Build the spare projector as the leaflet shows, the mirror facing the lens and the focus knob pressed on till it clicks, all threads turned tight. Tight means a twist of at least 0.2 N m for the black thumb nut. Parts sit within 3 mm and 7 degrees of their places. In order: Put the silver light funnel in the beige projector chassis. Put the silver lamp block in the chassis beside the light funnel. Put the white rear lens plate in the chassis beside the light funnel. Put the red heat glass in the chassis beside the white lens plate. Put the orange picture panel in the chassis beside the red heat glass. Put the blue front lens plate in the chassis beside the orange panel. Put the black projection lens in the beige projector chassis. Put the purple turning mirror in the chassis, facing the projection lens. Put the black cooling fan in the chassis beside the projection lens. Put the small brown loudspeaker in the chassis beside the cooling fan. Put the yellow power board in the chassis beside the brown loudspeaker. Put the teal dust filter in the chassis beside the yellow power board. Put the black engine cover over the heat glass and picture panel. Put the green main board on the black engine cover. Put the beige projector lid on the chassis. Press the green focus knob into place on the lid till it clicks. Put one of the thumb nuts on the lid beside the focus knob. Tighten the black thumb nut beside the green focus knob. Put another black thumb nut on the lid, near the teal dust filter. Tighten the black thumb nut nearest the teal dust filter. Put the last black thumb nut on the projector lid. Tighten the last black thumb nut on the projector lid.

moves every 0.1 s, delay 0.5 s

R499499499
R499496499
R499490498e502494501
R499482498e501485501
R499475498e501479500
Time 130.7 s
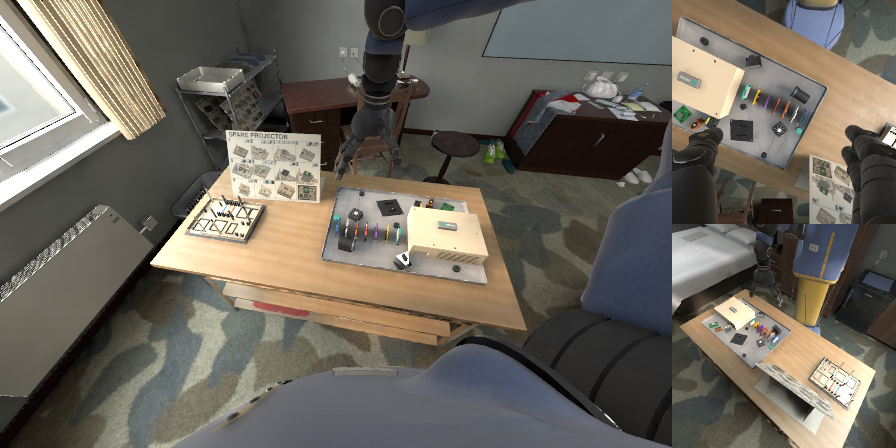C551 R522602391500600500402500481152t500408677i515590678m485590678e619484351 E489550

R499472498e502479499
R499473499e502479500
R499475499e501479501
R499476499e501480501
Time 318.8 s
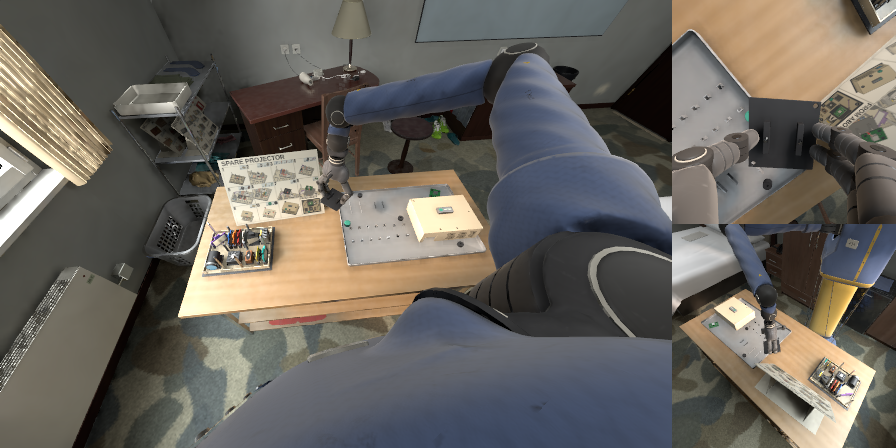C553 R491675419495600500416496554068t500456677i515546678m485546678e589550395 E474553

R434496478501487499500e434501504
R435497478501487500500e435502501
R435497477501487500500e436502498
R435497477501488500500e435501494
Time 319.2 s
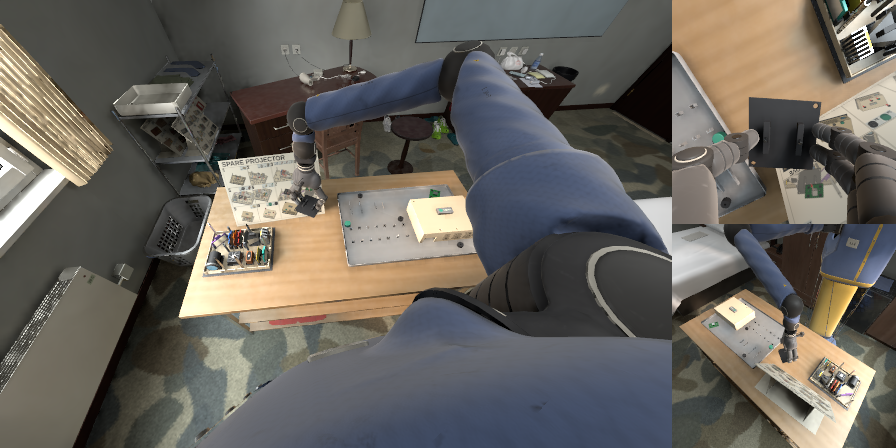C553 R464675410496600499408497538068t500456677i515546678m485546678e564551400 E474553

R436499477501488499500e434503491
R435494478501488499500e433499487
R437499477500487499500e434502483
R442503479500488500500
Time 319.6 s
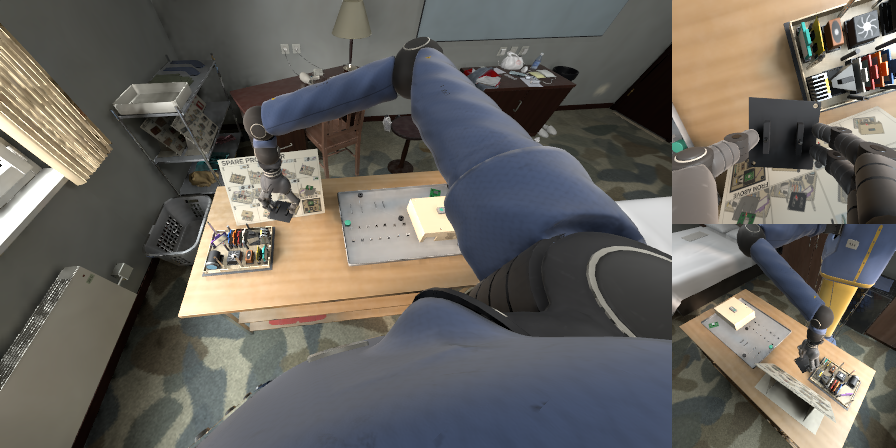C553 R437675402498600499402498520068t500456677i515546678m485546678e536551401 E474553

R452514483501491500500
R467523488501494500500
R483528494
R495525497500499501500
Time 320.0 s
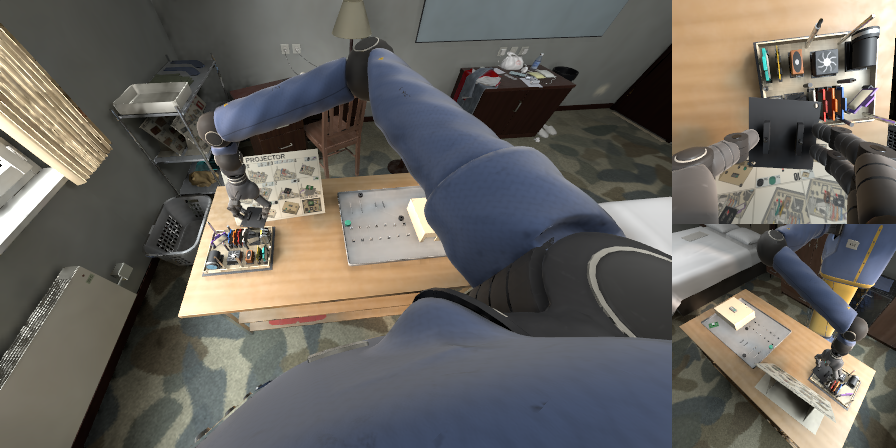C553 R410673393500600500400500503068t500456677i515546678m485546678e509549395 E474553

R500518498
R500508499
R500503498
hold
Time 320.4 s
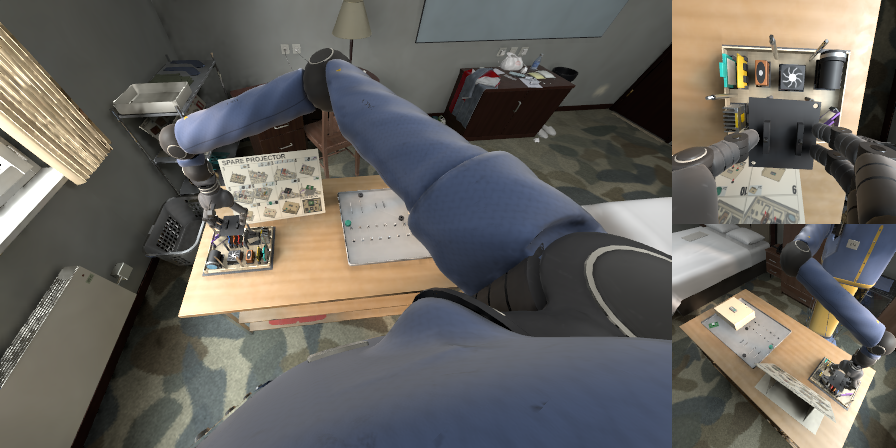C553 R394679388501600500400501491068t500456677i515546678m485546678e494553391 E474553

R500499499
hold
hold
hold
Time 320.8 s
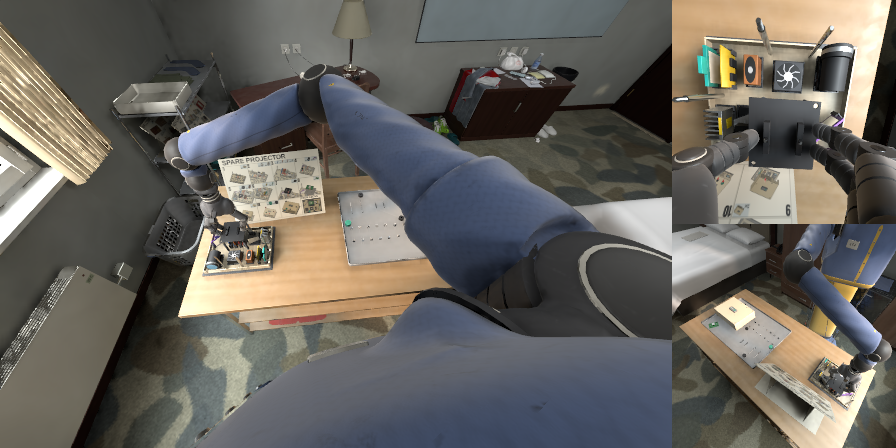C553 R392687387500600499401500490068t500456677i515546678m485546678e492559389 E474553

hold
R500501500
R501504501500499501500e500501500
R501507501e502505500
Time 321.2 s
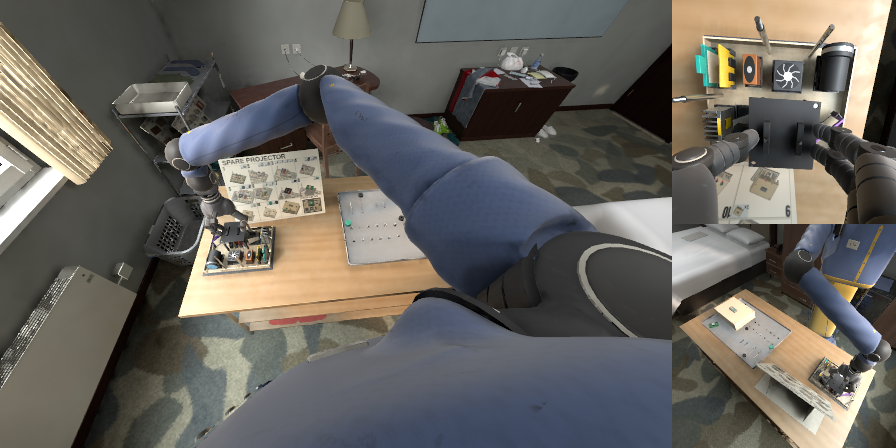C553 R392687387500600500401500490068t500456677i515546678m485546678e493559389 E474553

R500506500e499506499
R500507498
R500505499
hold
R500500499
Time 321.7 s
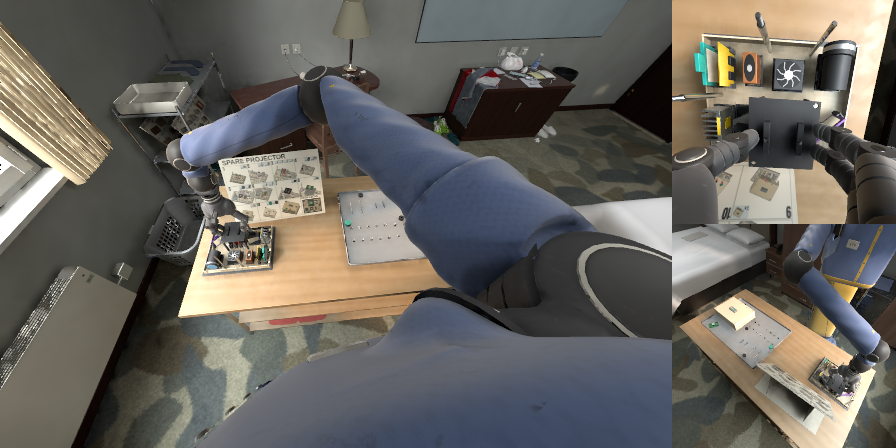C553 R393688388499600499401499489068t500456677i515546678m485546678e493559390 E474553

hold
hold
hold
Rt500514497i500489498m500489498
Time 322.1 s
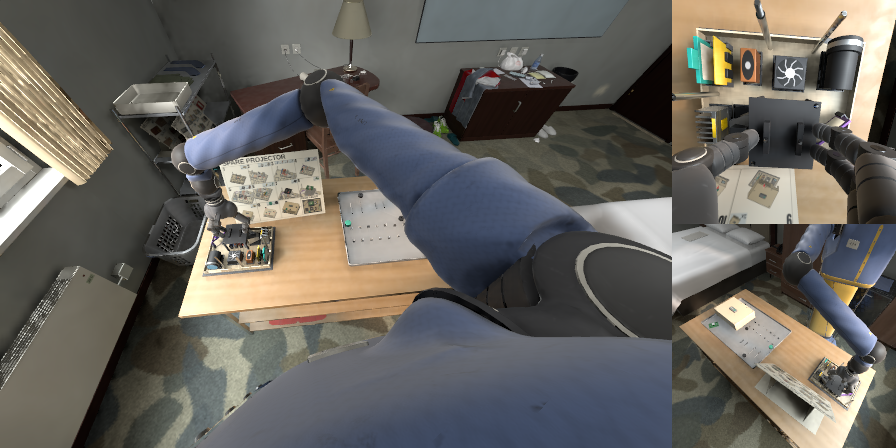C553 R393692388499600499401499489068t500456677i515546678m485546678e493562389 E474553

Rt500506499i500495499m500495499
Rt500496500i500502500m500502500
Rt500493500i500504500m500504500
Rt500491500i500504500m500504500
Rt500492500i500504500m500504500
Rt500494500i500502500m500502500
hold
R499495498
R499489498t500501500i500499500m500499500
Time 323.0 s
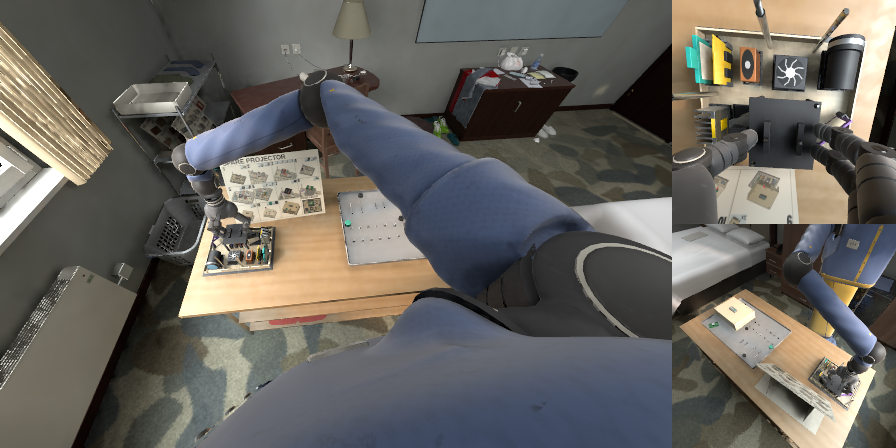C553 R393692388499600499401499489073t500452676i515548678m485548678e493562389 E474553

R500478498t500505500i500497500m500497500
R500465498t500503500i500500499m500500499
R505455501t500504500i500497500m500497500e509474505
R516454504500501500500t500499500i500501500m500501500e519468509
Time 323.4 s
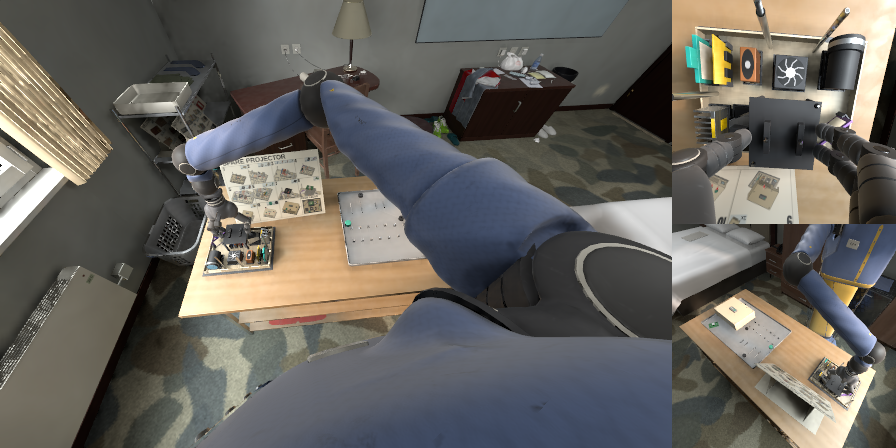C553 R393692388499600499401499489082t500446676i515550678m485550678e493562389 E474553

R532464509500502500500t500499500e528462510
R547482514500503500500t500499500i500502500m500502500e540473513
R559497518499504499500e550489515
R564504520499504499500e557498515
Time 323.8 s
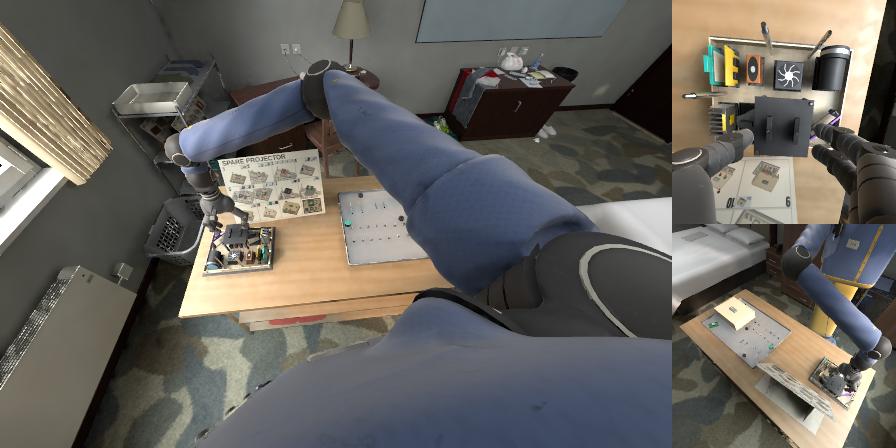C553 R393682388498600500401498489077t500449676i515549678m485549678e495557390 E474553

R565505520499504499500e557499512
R564503519500504499500
R564503518500503499500
R564503518500503499500e560502505
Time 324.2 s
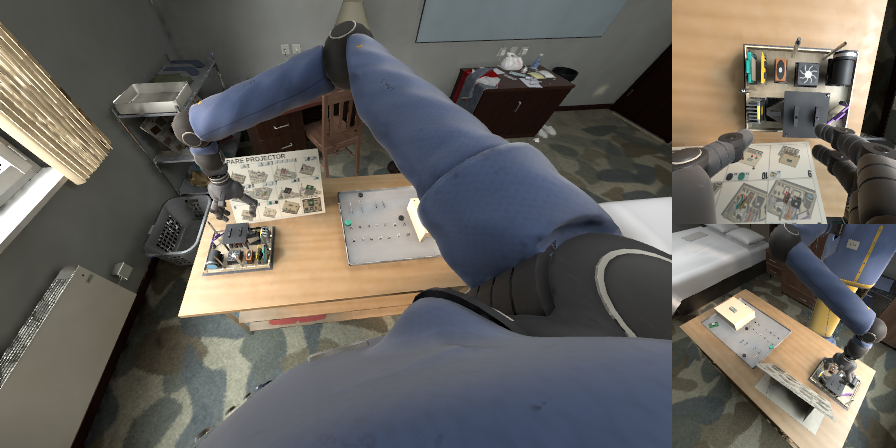C553 R411670394498600500400498493079t500448676i515550678m485550678e513542397 E474553

R565504519500504499500e559501502
R564503520500504499500e557499499
R564504519500504499500e559502497
R564503519500504500500e561508493
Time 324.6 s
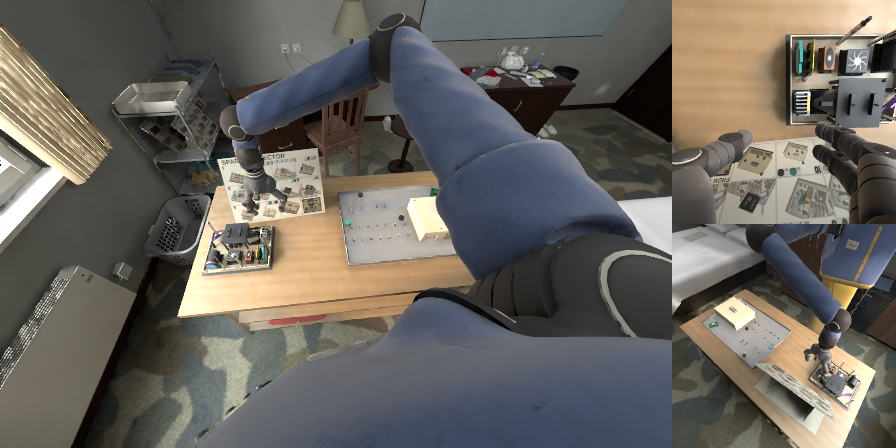C553 R438671402498600500400498498079t500448676i515550678m485550678e538541400 E474553

R564503519500504500500e560509491
R565505518500504499500
R564501520500504499500
R564505519500503499500e552504485
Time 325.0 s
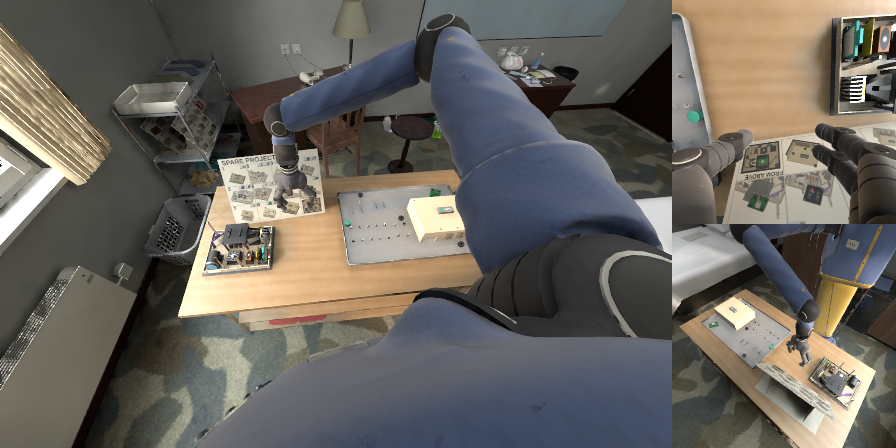C553 R461674409499600500400499503079t500448676i515550678m485550678e556541401 E474553

R564503520500503499500e551502483
R564503519500504499500e547502482
R564503519500504499500e545502481
R564503519500504499500e543503480
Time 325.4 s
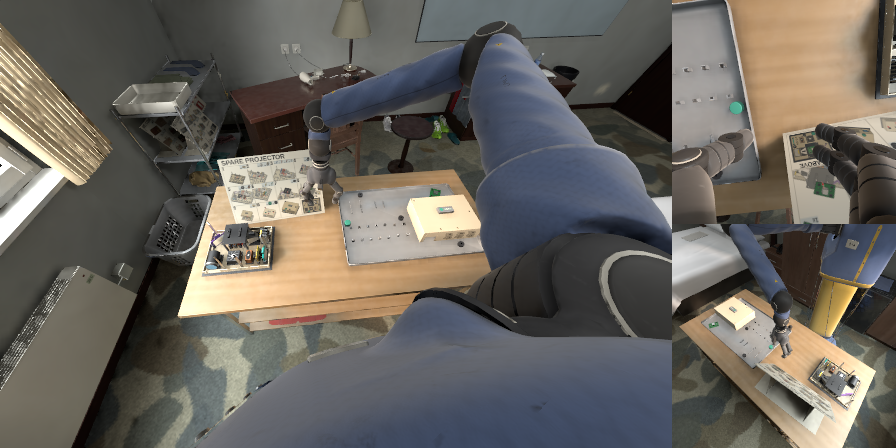C553 R492676418499600500400499509079t500448676i515550678m485550678e588544395 E474553

R565503518500504499500e541505479
R565503518501504499500e540503478
R564502519501504500500e534503479
R564503519500504500500e530505480
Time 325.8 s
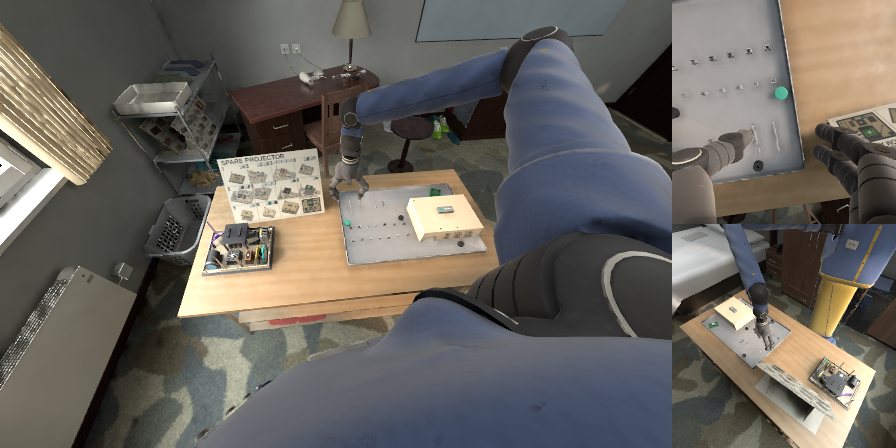C553 R515677426499600500401499514079t500448676i515550678m485550678e603544390 E474553

R564504519500504499500e528506481
R564503519501503499500e525504482
R564503519501503499500
R564504518501504499500
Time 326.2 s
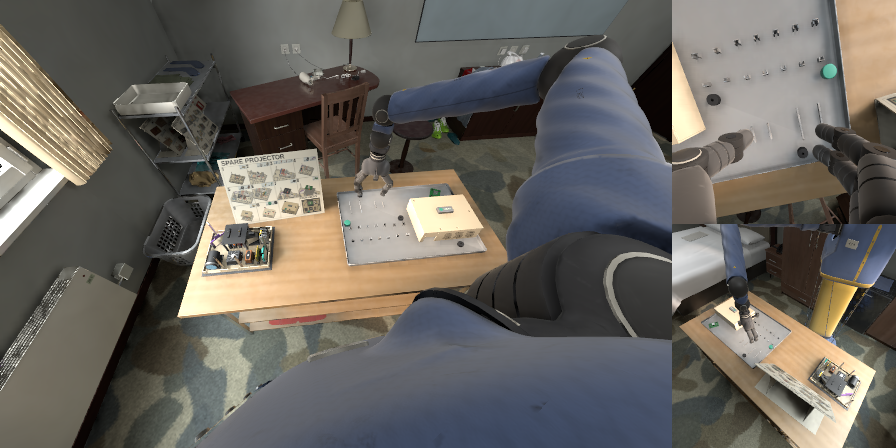C553 R542680434499600500402499519079t500448676i515550678m485550678e621545380 E474553

R564502519501504499500
R564502519501504499500e513504489
R564502519501504499500e507501493
R563502519501504499500
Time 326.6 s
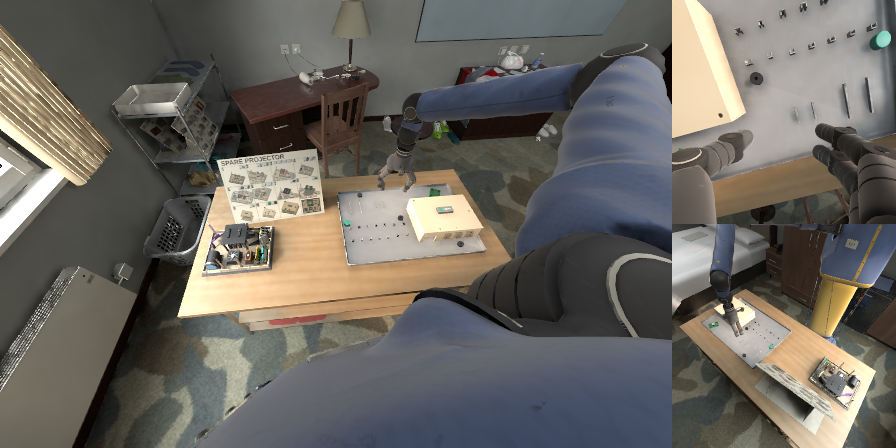C553 R569682442499600500403499524079t500448676i515550678m485550678e634546371 E474553

R560502518500504499500
R555502516500503499500
R544505512501502499500
R532509509501502499500
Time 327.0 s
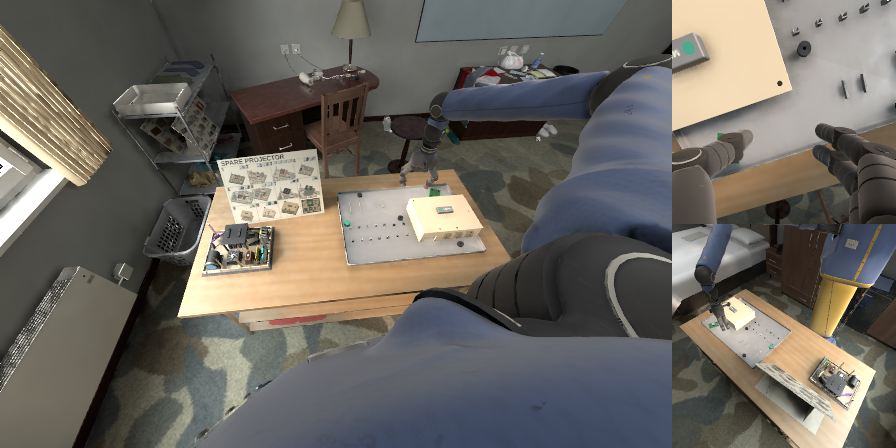C553 R596684450500600500404500529079t500448676i515550678m485550678e641548365 E474553

R518512505
R507511502e495515505
R501507499e496515502
Re496510502
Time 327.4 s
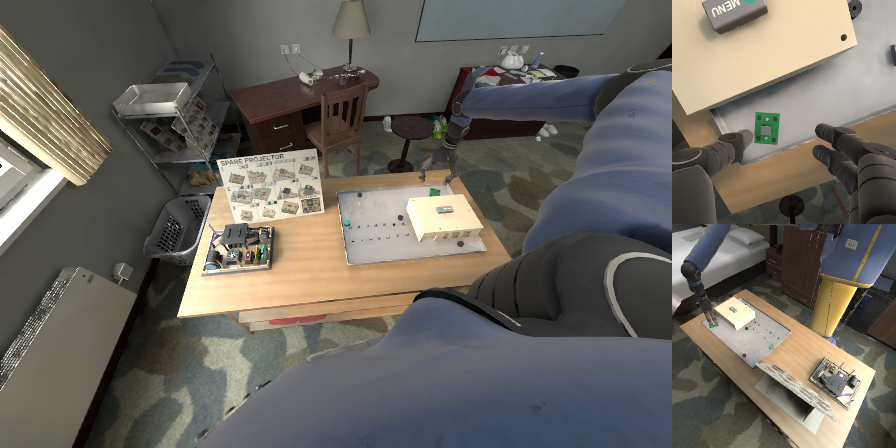C553 R620685458500600500406500534079t500448676i515550678m485550678e644549363 E474553

hold
hold
hold
hold
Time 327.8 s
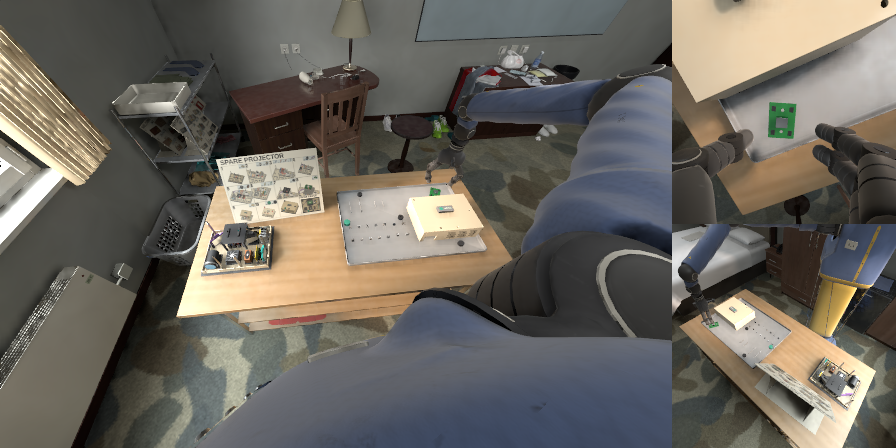C553 R628689460500600500406500535079t500448676i515550678m485550678e643552363 E474553

hold
hold
hold
hold
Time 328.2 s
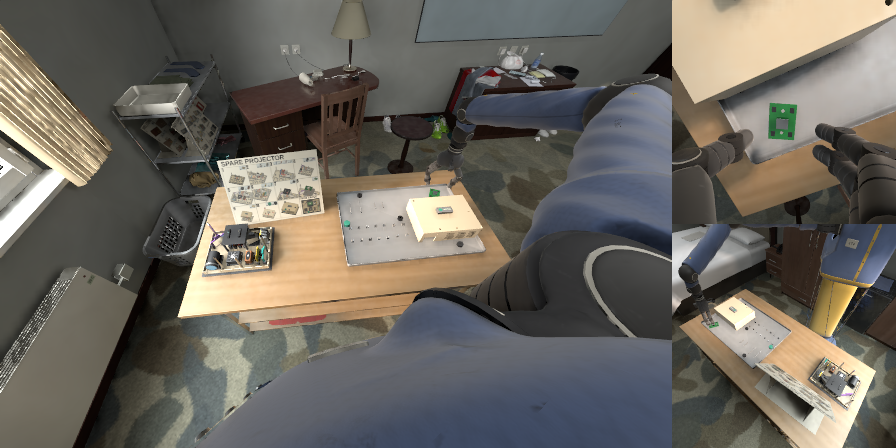C553 R627692460500600500406500535079t500448676i515550678m485550678e643555363 E474553

R499497498
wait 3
R499502498t500508500i500492500m500492500
R499506498t500512500i500488500m500488500
R500509498t500512500i500488500m500488500
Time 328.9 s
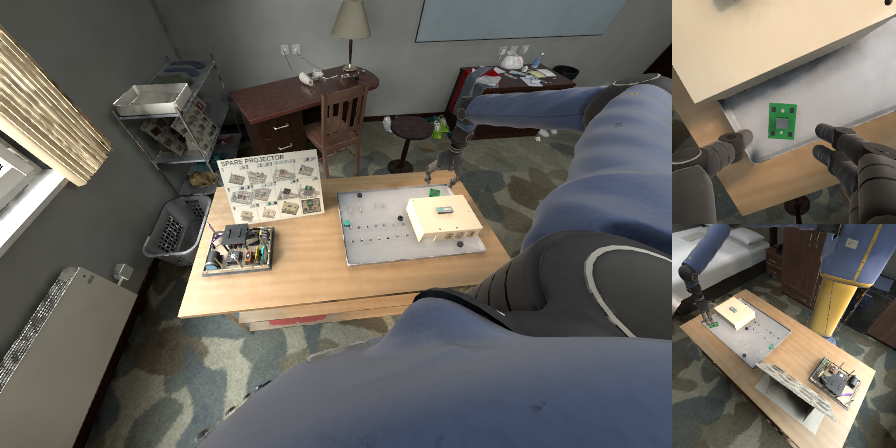C553 R627692460500600500406500535079t500448676i515550678m485550678e643555363 E474553

R500510498t500512500i500488500m500488500
R500510497501501500500t500501500i500499500m500499500
R500510497t500506499i500495499m500495499
R501511497t500505500i500495500m500495500
R500511498500500501500t500505500i500495500m500495500
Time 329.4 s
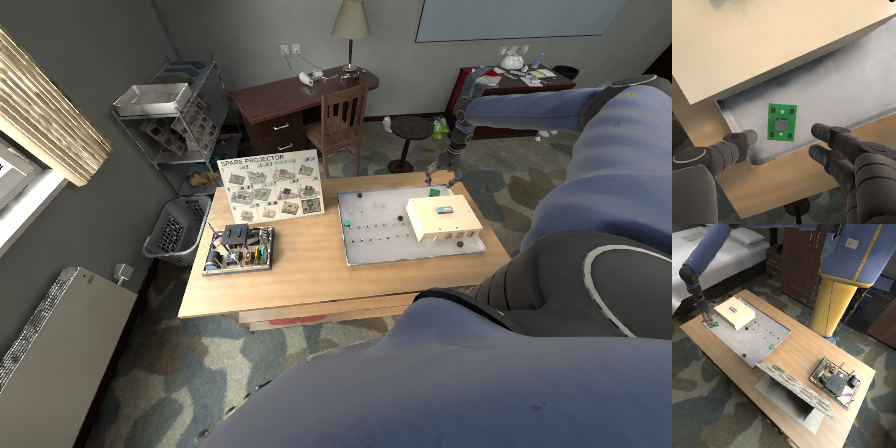C553 R627695460500600500406500535059t500458677i515541678m485540678e642556364 E474553

R499513498t500503500i500496500m500496500
R499514498t500505499i500497499m500497499
R499512499t500501500i500498500m500499500
R500508499t500504499i500497499m500497499
